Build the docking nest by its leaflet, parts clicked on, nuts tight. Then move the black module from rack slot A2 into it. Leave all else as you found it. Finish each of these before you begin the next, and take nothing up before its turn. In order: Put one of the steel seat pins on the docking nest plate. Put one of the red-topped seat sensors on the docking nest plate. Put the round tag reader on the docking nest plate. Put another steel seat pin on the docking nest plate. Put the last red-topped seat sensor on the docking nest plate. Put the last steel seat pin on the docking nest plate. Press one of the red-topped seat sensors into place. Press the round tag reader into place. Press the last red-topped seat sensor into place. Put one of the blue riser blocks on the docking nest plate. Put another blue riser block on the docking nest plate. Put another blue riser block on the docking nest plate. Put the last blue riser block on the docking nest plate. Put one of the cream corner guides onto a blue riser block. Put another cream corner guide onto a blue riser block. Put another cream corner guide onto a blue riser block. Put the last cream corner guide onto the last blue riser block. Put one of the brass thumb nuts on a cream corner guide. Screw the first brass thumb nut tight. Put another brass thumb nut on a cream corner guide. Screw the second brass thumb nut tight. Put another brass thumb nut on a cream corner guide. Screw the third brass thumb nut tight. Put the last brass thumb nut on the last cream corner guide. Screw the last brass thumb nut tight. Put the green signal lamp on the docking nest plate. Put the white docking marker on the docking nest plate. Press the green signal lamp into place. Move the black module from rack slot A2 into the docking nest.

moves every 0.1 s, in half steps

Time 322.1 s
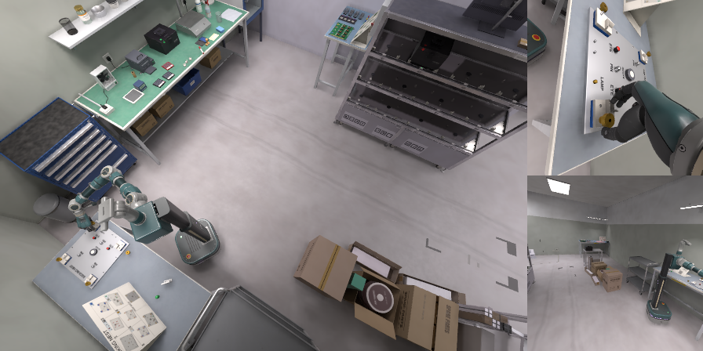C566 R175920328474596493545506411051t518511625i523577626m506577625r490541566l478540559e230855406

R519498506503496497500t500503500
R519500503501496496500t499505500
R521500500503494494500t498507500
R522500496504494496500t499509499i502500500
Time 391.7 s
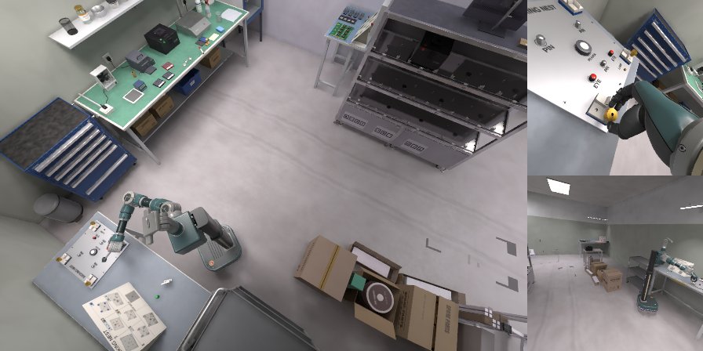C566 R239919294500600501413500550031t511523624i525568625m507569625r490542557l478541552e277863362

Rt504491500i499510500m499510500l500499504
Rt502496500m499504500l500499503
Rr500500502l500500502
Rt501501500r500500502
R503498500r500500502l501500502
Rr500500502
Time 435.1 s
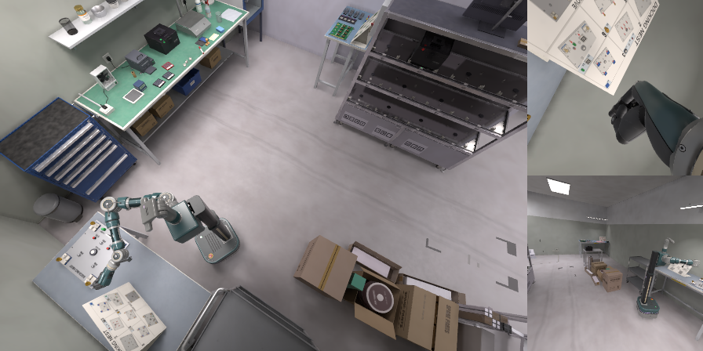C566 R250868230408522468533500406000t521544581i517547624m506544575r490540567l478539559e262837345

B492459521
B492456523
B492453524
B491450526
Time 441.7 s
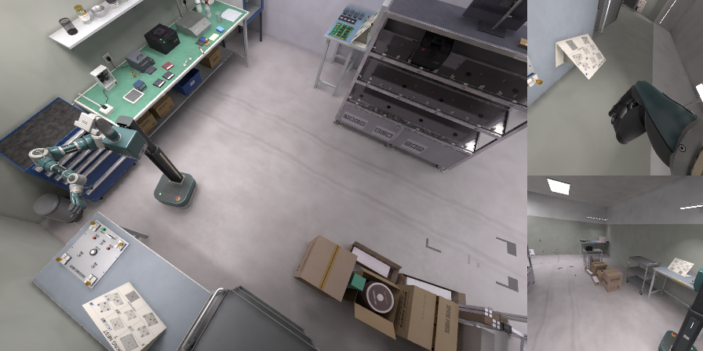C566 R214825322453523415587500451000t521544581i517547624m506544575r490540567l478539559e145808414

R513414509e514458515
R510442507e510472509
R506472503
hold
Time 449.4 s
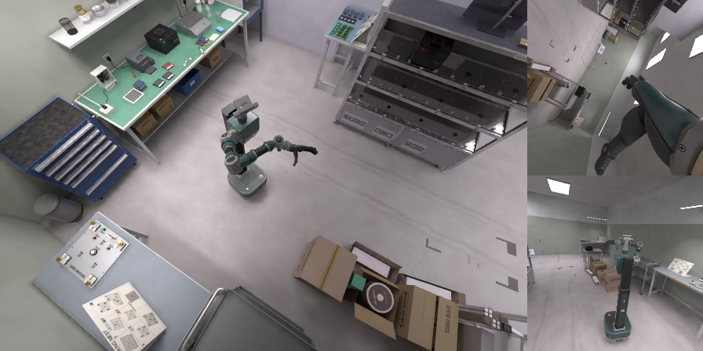C566 R571809414550523416586500551096t515464607i521630606m504630608r488631605l469625583e457802401

B518504514
B522504517
B525505520
B528505523
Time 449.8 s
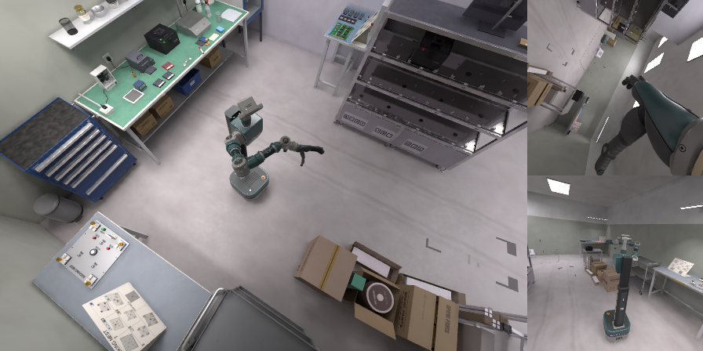C566 R582809415553523418584500555096t515464607i521630606m504630608r488631605l469625583e470802397

B532506525
B535507528
B538508531
B541508533
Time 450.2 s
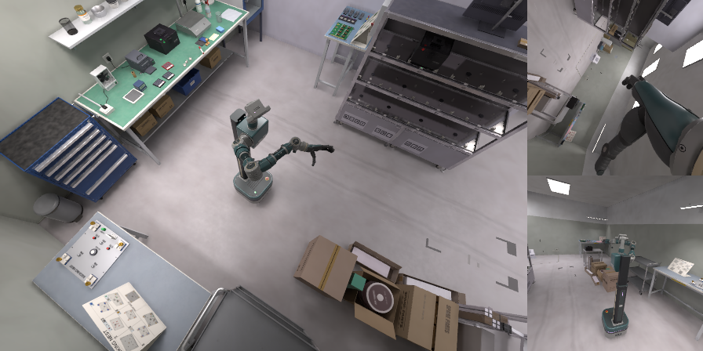C566 R600809417559523423580500561096t515464607i521630606m504630608r488631605l469625583e491802391

B544508535
B547509537
B549510539
B551511541
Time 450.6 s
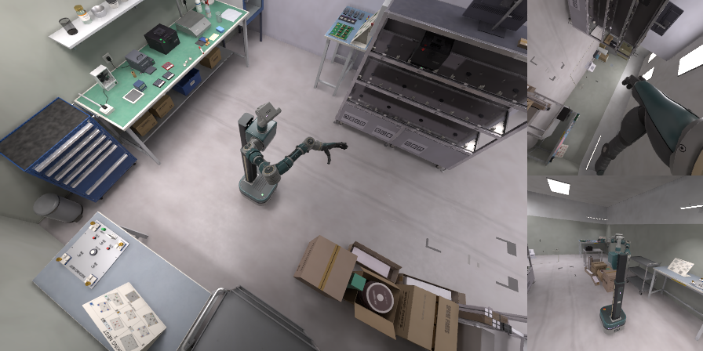C566 R628809423567523430572500569096t515464607i521630606m504630608r488631605l469625583e519802385

B553511543
B555512544
B557512545
B558512546
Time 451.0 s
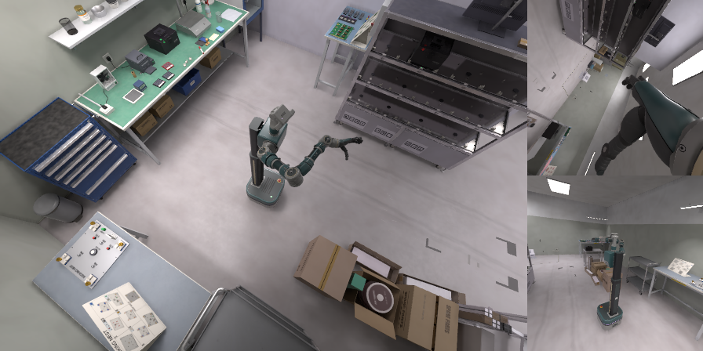C566 R653809432575523437564500577096t515464607i521630606m504630608r488631605l469625583e554802383

B558512548
B559513548
B560513548
B560513548
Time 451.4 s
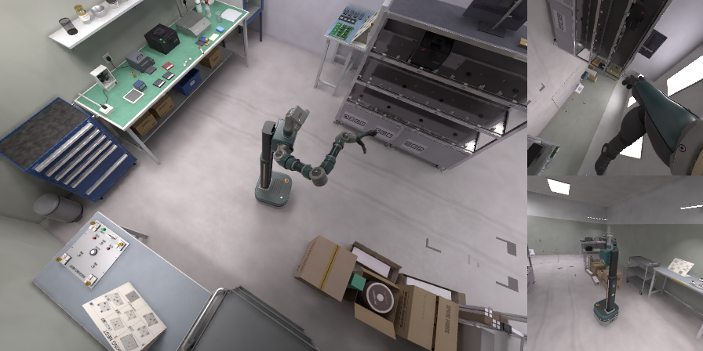C566 R687809449583523449552500585096t515464607i521630606m504630608r488631605l469625583e591802385

B560512549
B560513548
B560512548
B559513547
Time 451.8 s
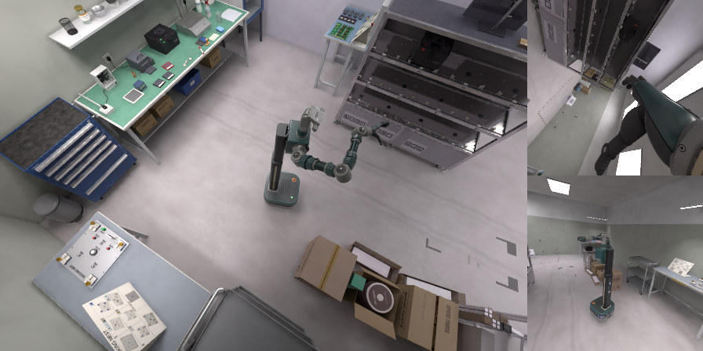C566 R715809469589523461540500592096t515464607i521630606m504630608r488631605l469625583e629802392

B558512547
B556512545
B555511544
B553511542
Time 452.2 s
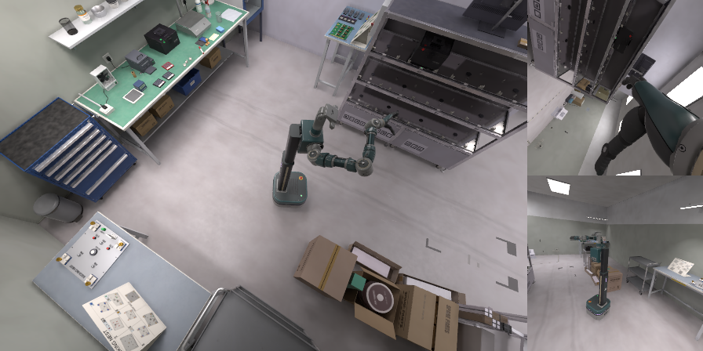C566 R739809491594523473528500596096t515464607i521630606m504630608r488631605l469625583e663802403

B551511541
B549510539
B547509538
B544509535
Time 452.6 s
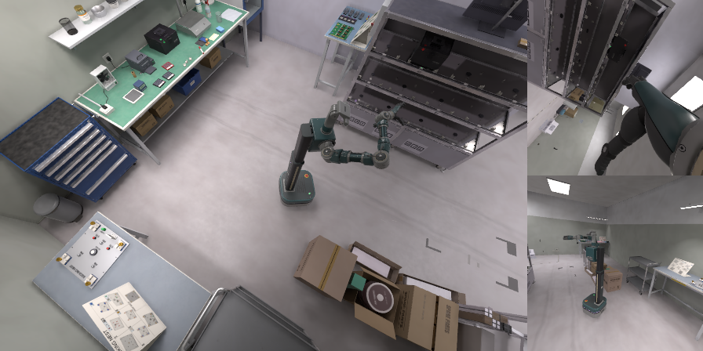C566 R757809512596523484517500599096t515464607i521630606m504630608r488631605l469625583e692802417

B541508533
B538508530
B535507529
B532506526
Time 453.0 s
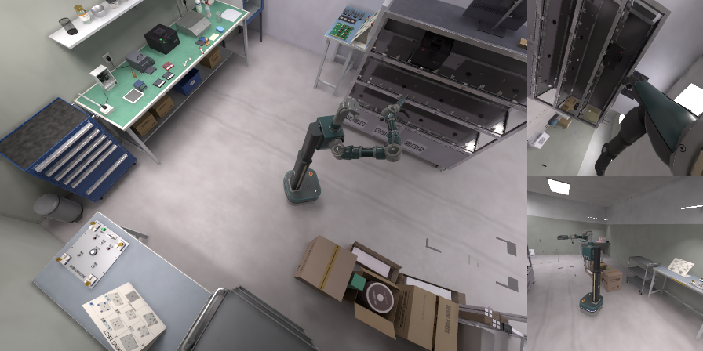C566 R768809528597523491509500600096t515464607i521630606m504630608r488631605l469625583e713802430

B529505523
B525504519
B521504517
B517503514
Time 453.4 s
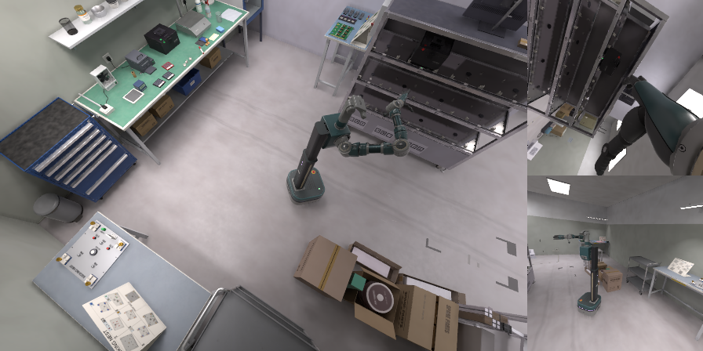C566 R777809543597523498502500600096t515464607i521630606m504630608r488631605l469625583e726802439

B514503511
B510502508
B506501505
hold
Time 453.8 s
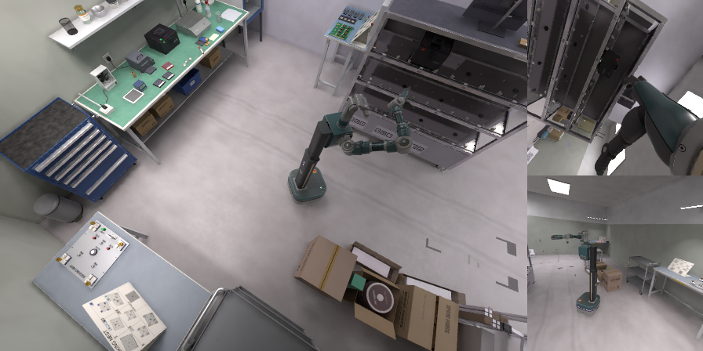C566 R780809549597523500500500600096t515464607i521630606m504630608r488631605l469625583e732802443

B502497503
B504492507
B508486513
B511481518
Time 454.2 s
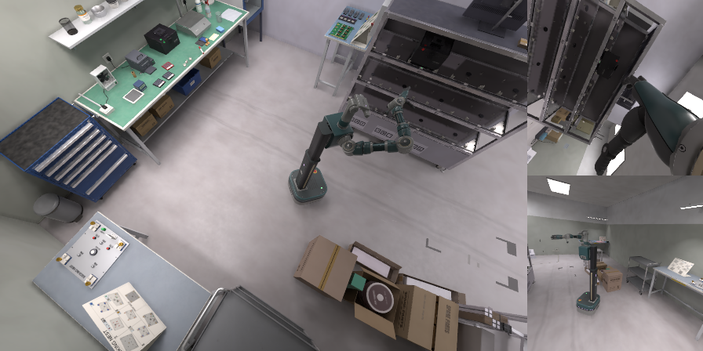C566 R780809549597523502498500600096t515464607i521630606m504630608r488631605l469625583e735802443

B515477523
B518473527
B521468532
B523464536
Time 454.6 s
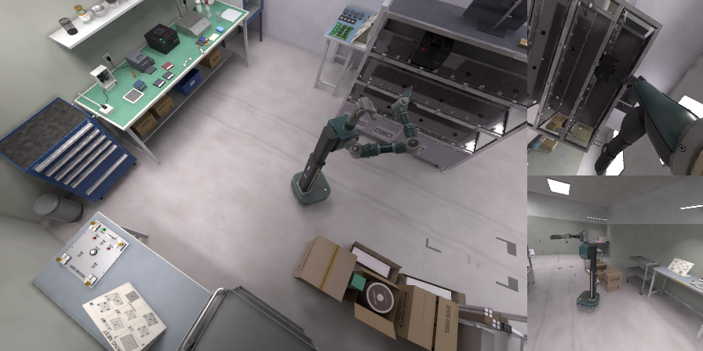C566 R786809551597523509491500600096t515464607i521630606m504630608r488631605l469625583e748802442

B525460540
B528456544
B530453548
B533450551
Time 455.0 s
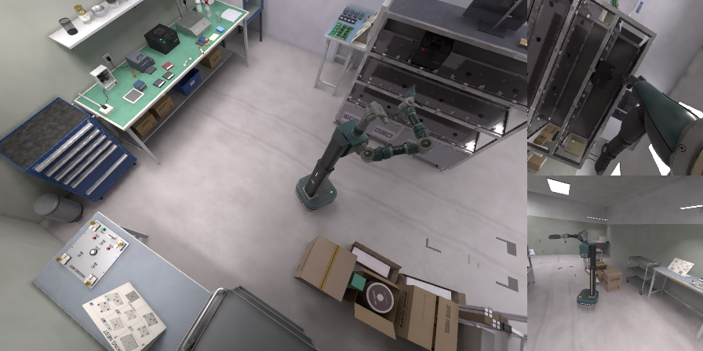C566 R794809556595523521479500598096t515464607i521630606m504630608r488631605l469625583e770802443

B534448553
B536445555
B538443557
B539442559
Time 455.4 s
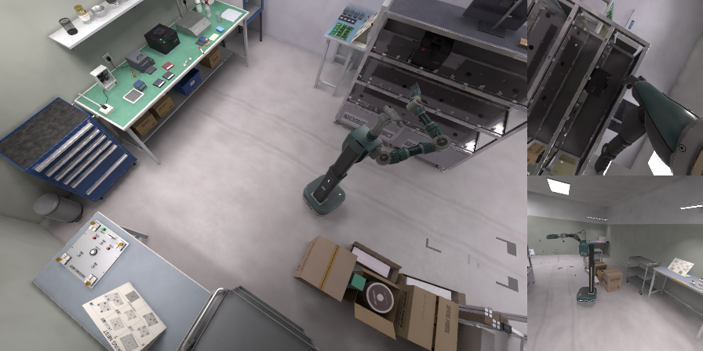C566 R803809563591523535464500593096t515464607i521630606m504630608r488631605l469625583e797802448

B540441560
B540440561
B540439562
B540440562
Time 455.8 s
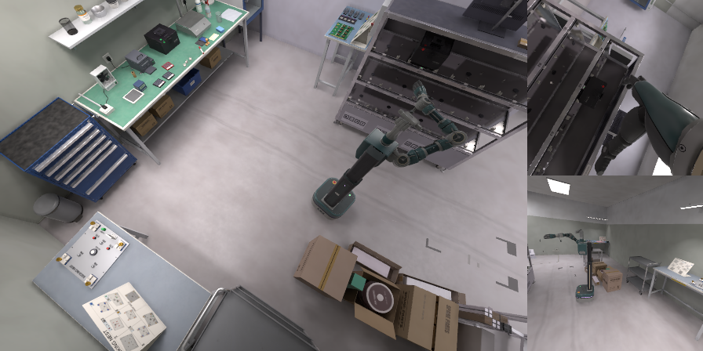C566 R812809573583523550448500586096t515464607i521630606m504630608r488631605l469625583e825802458

B540440561
B540441559
B538442558
B537444557
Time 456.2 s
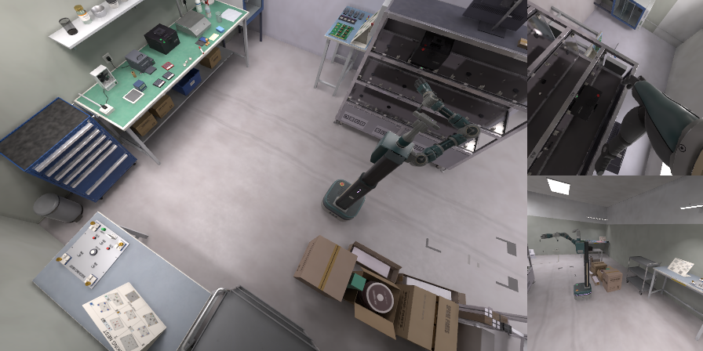C566 R819809582575523562436500577096t515464607i521630606m504630608r488631605l469625583e852802473

B535446555
B534448552
B532451549
B530454546
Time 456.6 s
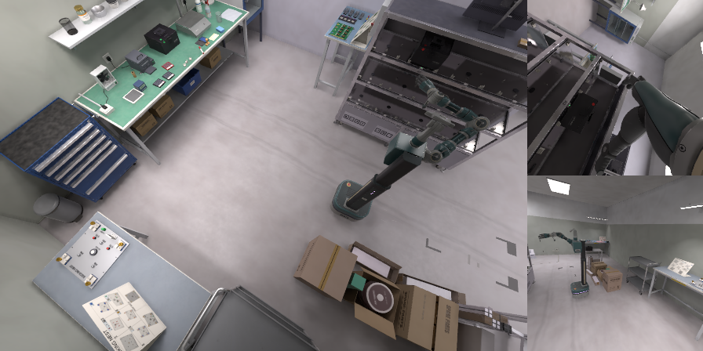C566 R824809593565523573425500566096t515464607i521630606m504630608r488631605l469625583e872802489

B527458543
B525462539
B522466535
B519470530
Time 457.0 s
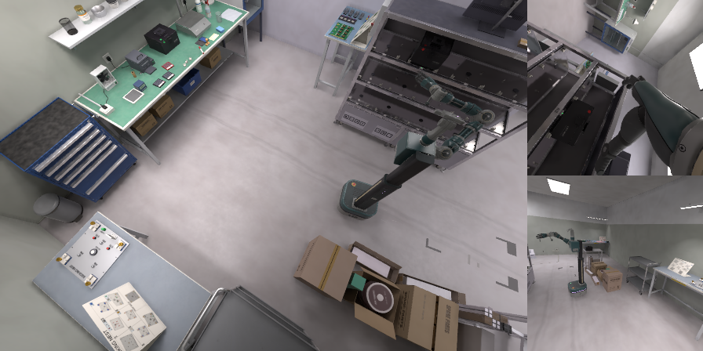C566 R826809602555523581417500556096t515464607i521630606m504630608r488631605l469625583e886802504

B516474526
B513479521
B510483516
B506489511
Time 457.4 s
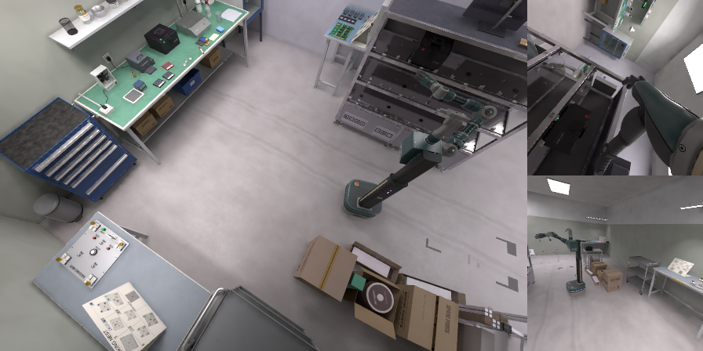C566 R827809607550523584414500551096t515464607i521630606m504630608r488631605l469625583e893802512

B503494506
hold
hold
hold
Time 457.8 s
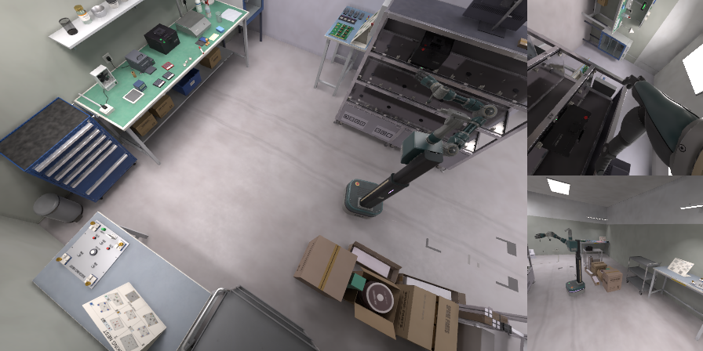C566 R827809607549523584413500550096t515464607i521630606m504630608r488631605l469625583e894802514

hold
hold
B502500500
B506499500
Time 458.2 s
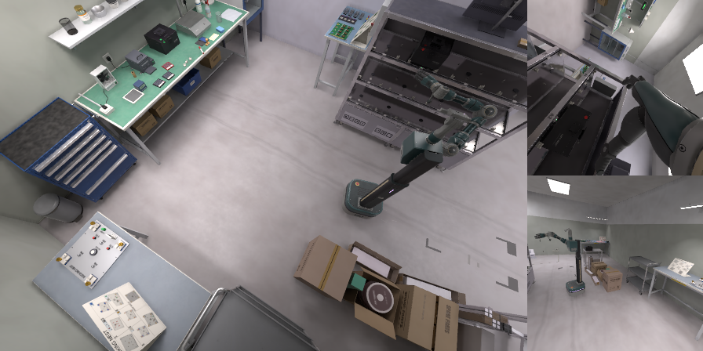C566 R828809608549523584413500550096t515464607i521630606m504630608r488631605l469625583e894802514

B513497500
B520495501
R499500501 B527493501
B534492501
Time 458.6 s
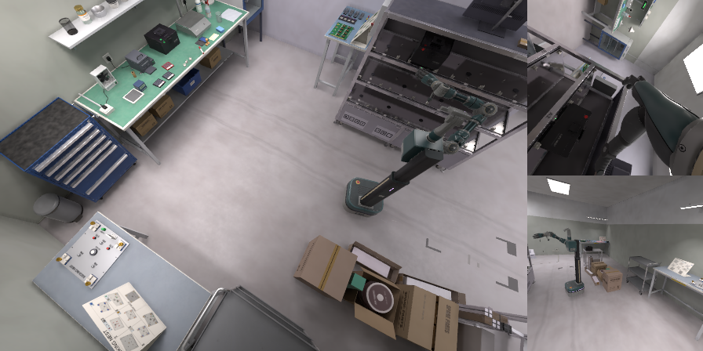C566 R831809614548523584413500550096t515464607i521630606m504630608r488631605l469625583e898802520

B539490500
B544489500
B548488501
B552488501
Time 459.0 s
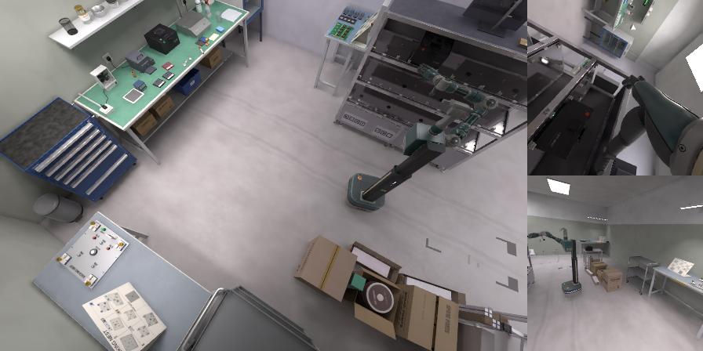C566 R839809630548523585413500550096t515464607i521630606m504630608r488631605l469625583e906802536

B554488501
B556487501
B556487501
B556486501
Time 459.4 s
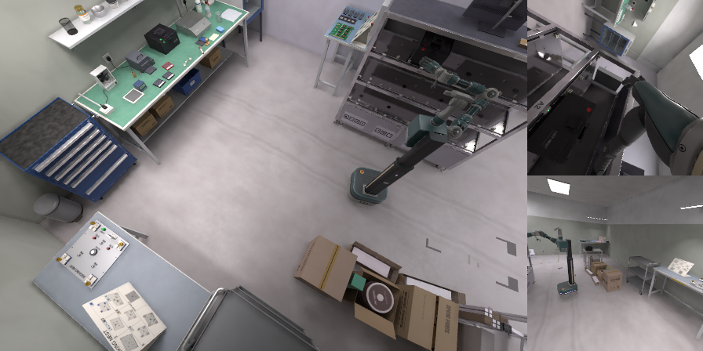C566 R849809650548523585413500549096t515464607i521630606m504630608r488631605l469625583e916802557

B555487501
B554487501
B551488501
B546489501
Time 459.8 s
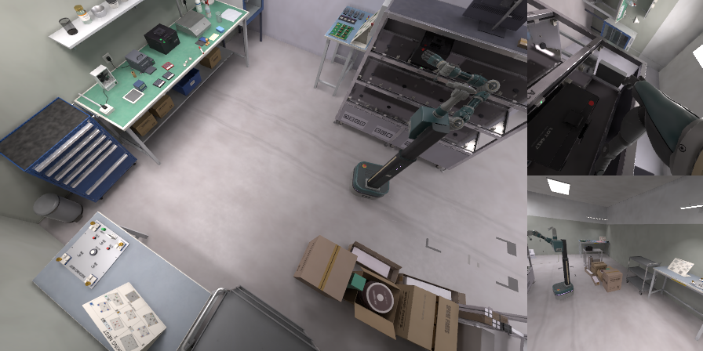C566 R859809670548523585413500549096t515464607i521630606m504630608r488631605l469625583e927802577

B541490501
B536491500
B531493500
B525494500
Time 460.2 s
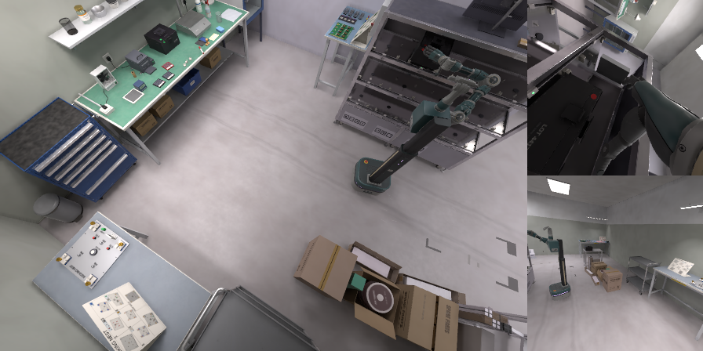C566 R865809683548523585413500549096t515464607i521630606m504630608r488631605l469625583e934802590

B518496501
B511497501
hold
hold
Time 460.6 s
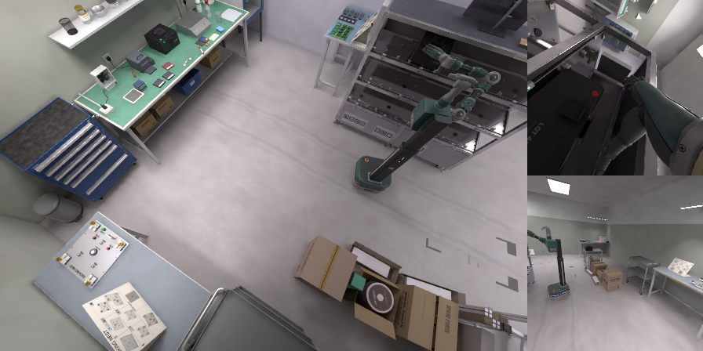C566 R868809689548523585413500549096t515464607i521630606m504630608r488631605l469625583e936802596

hold
hold
hold
R499502501
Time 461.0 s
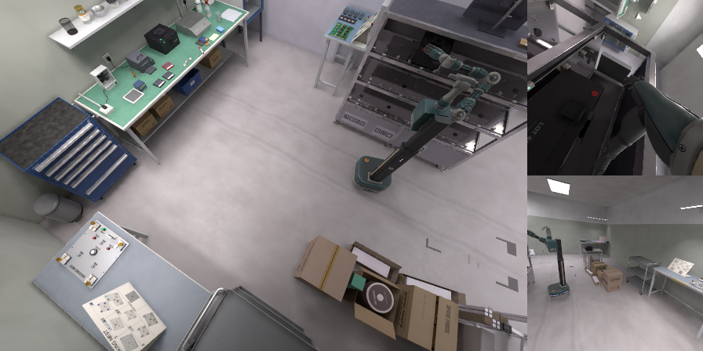C566 R868809689548523585413500549096t515464607i521630606m504630608r488631605l469625583e936802595

hold
hold
R508502512t500501501i500499502m500499501r500498501l500499502
R521506530501502501500t500505505i500495505m500495505r500494505l501496505
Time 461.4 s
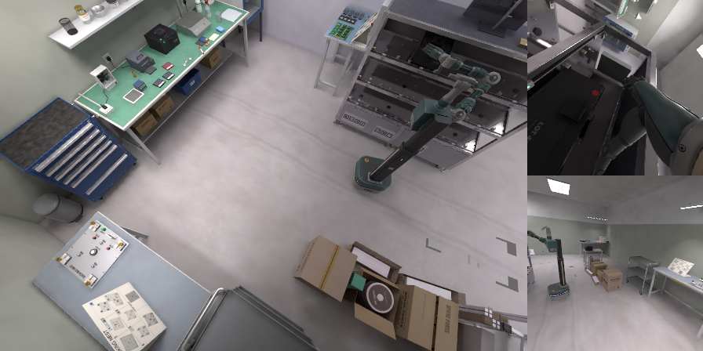C566 R869809689548523585413500549096t515464607i521630607m504630608r488630605l469625584e937802596

R535512551502504504500
R541514559t500504504i500494505m500495504r500495504l502496504
R547514564502502504500t500503502i500494504m500495504r500495504l502496504
R550514567502502504500t500503502l501497503e505528512
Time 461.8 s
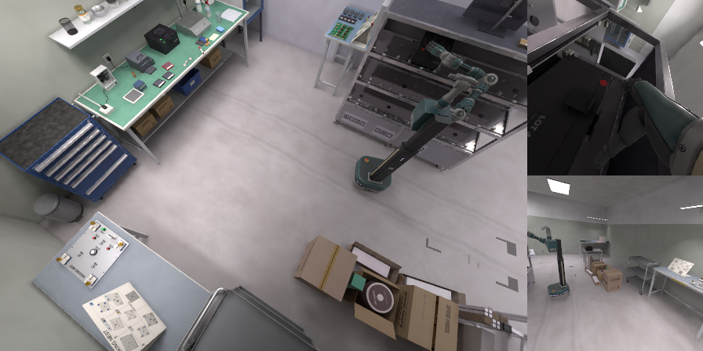C566 R878812701549523584414497551096t515469612i521623613m504624614r488623611l471619590e938808598

R550514570504504504500t500503502r500498502e499526516
R548516573503504503500t500503502m500499501e494524519
R543516571t500501500m500499501e490522520
R539514567e487516518
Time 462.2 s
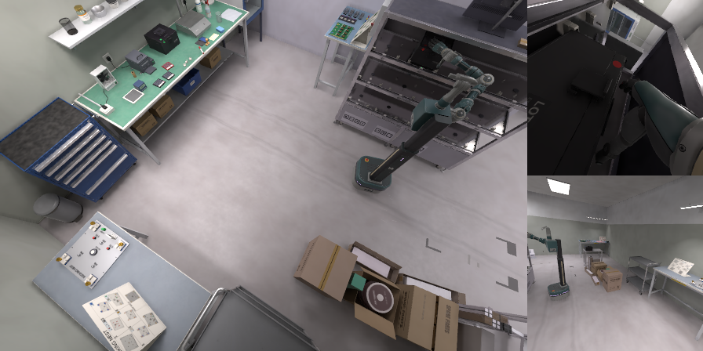C566 R889816716550524583415495553096t515473614i521620614m504621616r488622612l472618591e937812601

R533512556t500501500m500499500e485516519
R527510545m500500499e485512516
R517506532e488508513
R510502522t500499500m500501500e489504509
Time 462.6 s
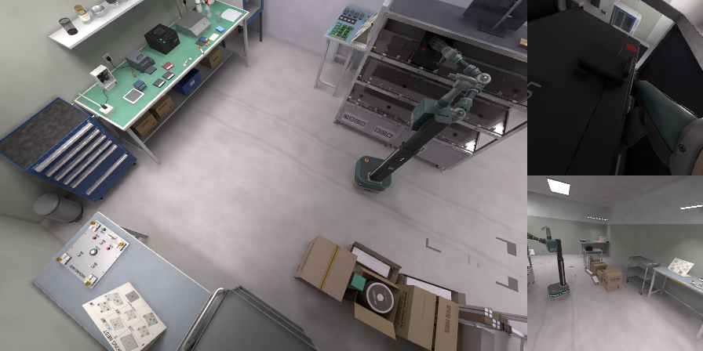C566 R895818726550524583415495553096t515474614i521620614m504621616r488622612l472618592e934814605

hold
R499500501
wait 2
Rt500505503i500497503m500494504r500495504l500496503
hold
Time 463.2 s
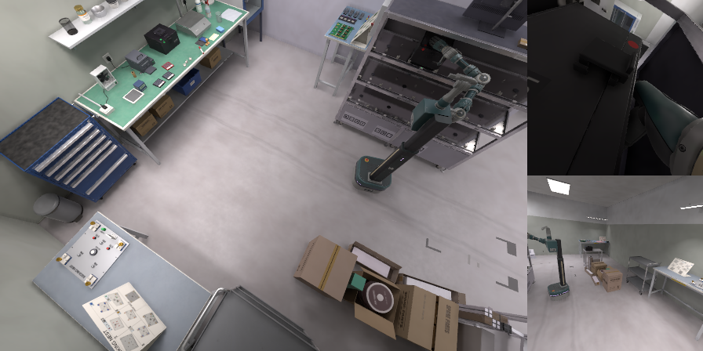C566 R896818728550523583415495553096t515474615i521620615m504620617r488621613l472617592e933814605

Ri500496503m500494504r500494504l500497503
Rt501502501i500494504m500495503r500493504l500498503
Ri500499501m500495503r500494504l500496504
Rt501502501m500495503r500494503l500495504
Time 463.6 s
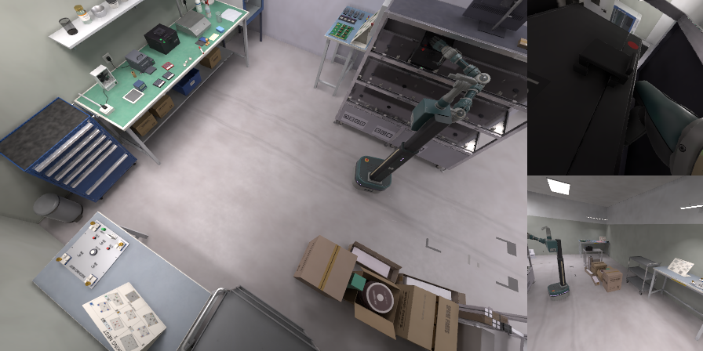C566 R895818728550523583415495552096t515478618i521616619m504612622r488612619l472612597e933814605

Rt500503502m500495503r500494503l500494504
R499500499501500501500t500504502m500499500r500493502l500492506
Rt500504502
Rt501505503m500500499r500495500
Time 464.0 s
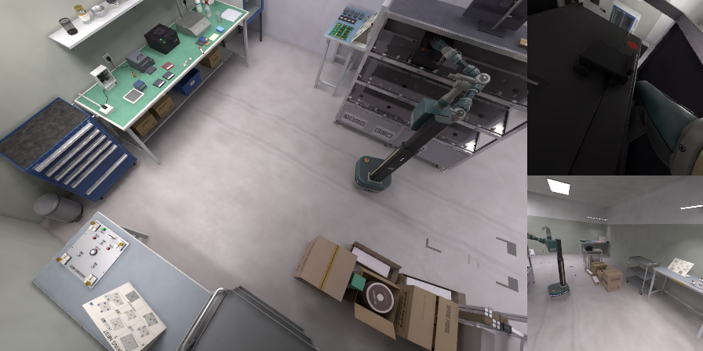C566 R895818728550523584415494552096t514482619i521617618m504611623r488604622l472603603e933814605

Rr500496500l501496502
R497498497t501505503r500496500l500495502
Rt501506503r500496500l500495502
Rt501507502r500496500l500495502
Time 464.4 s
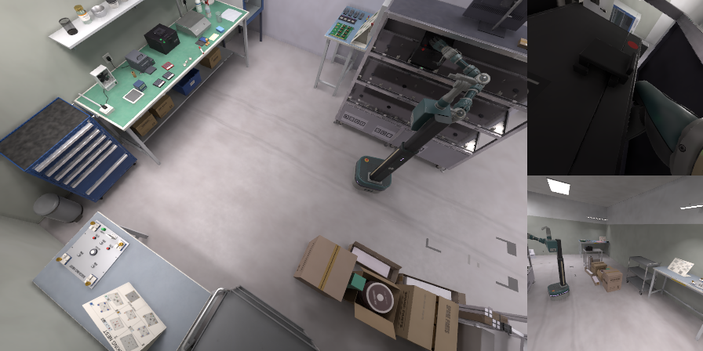C566 R896818728550523583415494553096t514486622i521617618m504612623r488599622l473594607e933814605

Rt501506502r500496500l500494502
Rr500496500l500494501
Rt501505501r500496500l499497500
Rt501507501r500496500l499500499
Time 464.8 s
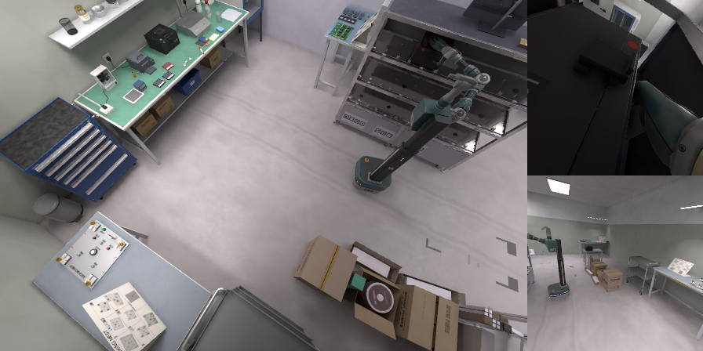C566 R896818728550523583415494552096t514491624i521617618m504612623r488595622l474584611e933814605

Ri500499500r500496500l499503498
Rt501505500r500496500l499503498
Rt501508502i500493503m500496501r499516499l499523491
Rt502527502i499484506m500491502
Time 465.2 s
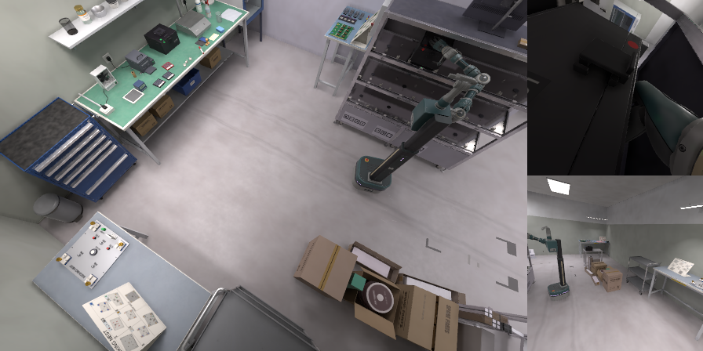C566 R896818728550523583415494552096t514497624i521617618m504612623r488590622l473583611e934814605

Rt503545497i499476507m500485502
Rt503549494i498476506m501483502
Rt502541492i498481504m502480502r500500501
Rt504545481i498464503m502476500r500495501l500496502
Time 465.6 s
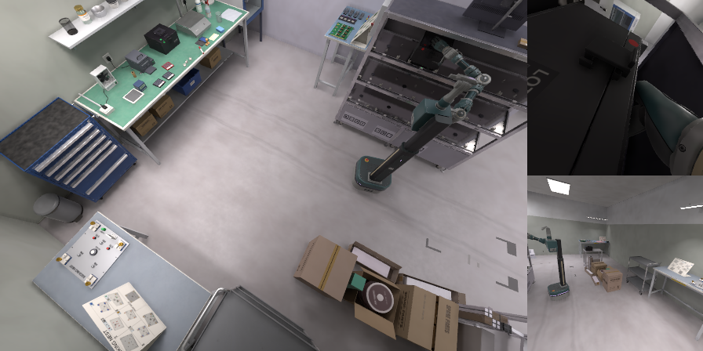C566 R897818727550522584415493552070t516519626i522606622m501600624r487607621l472605602e934815605

Rt504544481i498460503m503478500r500489501l500492504
Rt505544480i498462500m503478498r501485500l500488506
Rt503536485i498461499m503485498r501483500l500486505
hold
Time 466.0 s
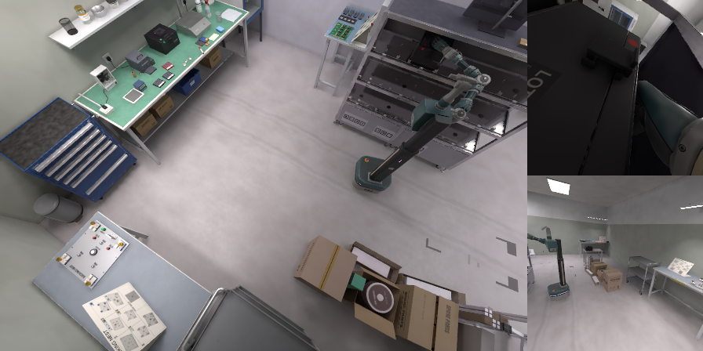C566 R897817727549521585415492551048t516529621i522600624m502583625r487591622l472592608e934815605

Rt504534486m502492499r500492500l500493501
hold
hold
R490500499498504496500
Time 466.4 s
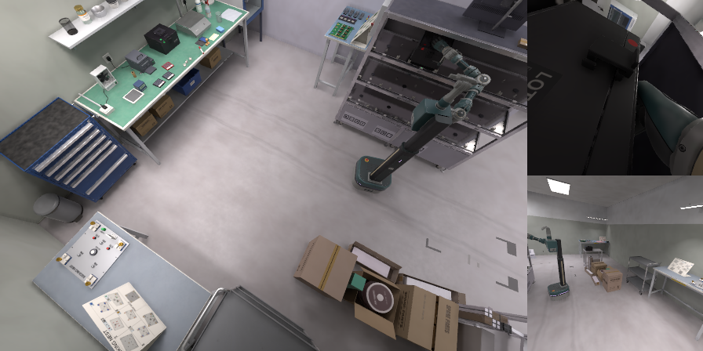C566 R897817728549521585414491551047t515530622i522600624m501583625r487584622l472585609e934816605

R490494499503504494500
R490488499505502494500t505534485i498461498m503491499r500499500l500499500
R490480499505502494500
R491474498505504494500t503535485i496460497r500498500l500498500
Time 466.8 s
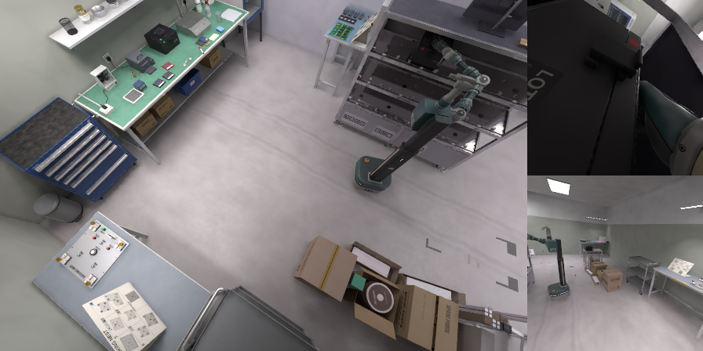C566 R897817728549517586414491551044t517530622i525599624m503579624r487583622l472585609e935817605

R493466496508504494500
R494462495i495462497m500498499r500498500l500498500
R495456493508502497500
R495452490511502497500t501536483i493461498m500495499
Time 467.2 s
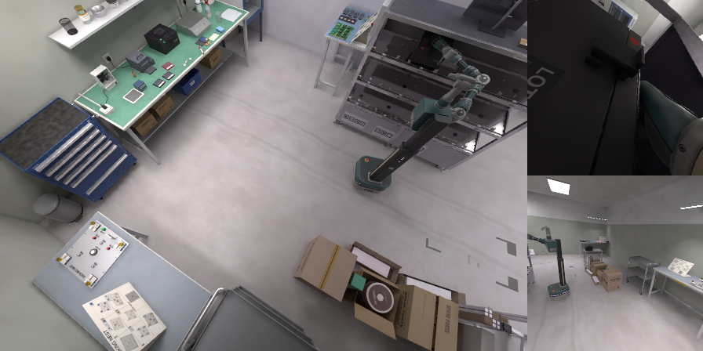C566 R896814729550514586414493551041t521531622i529600624m504575623r487581622l472582609e935816605

R497454489
R498458490511502499500
R498468493
hold
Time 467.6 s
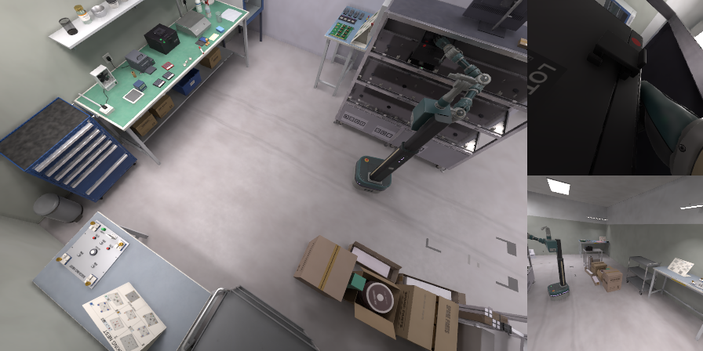C566 R896808728551509586415492552039t522532622i528600624m504570623r487581622l472582609e935815604

hold
hold
R497488495506500500500
hold
R497488495506500500500
